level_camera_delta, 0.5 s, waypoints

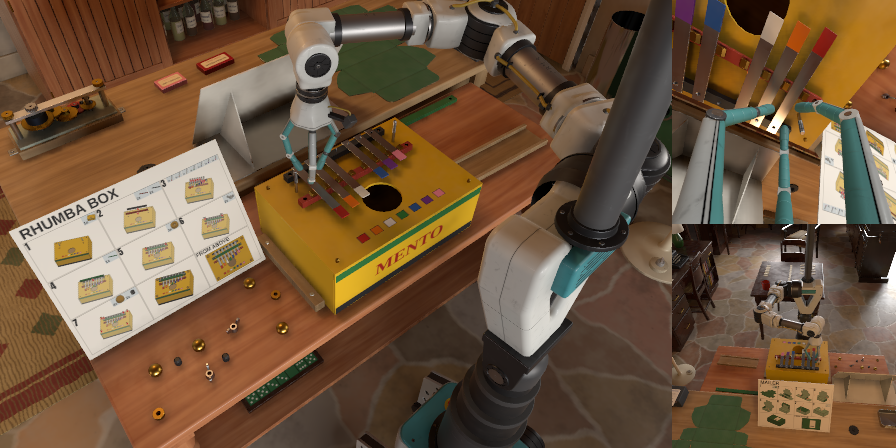R -53 798 848, -5 100 5, -81 -1 -58, 35, tips 0 -23 199, 23 13 200, -20 12 200. Base. Camera 1759, 0 76 66, 100 0 0

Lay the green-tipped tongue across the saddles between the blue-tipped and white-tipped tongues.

R495494499501500501498t500500500i497499500m500500500 B500500500
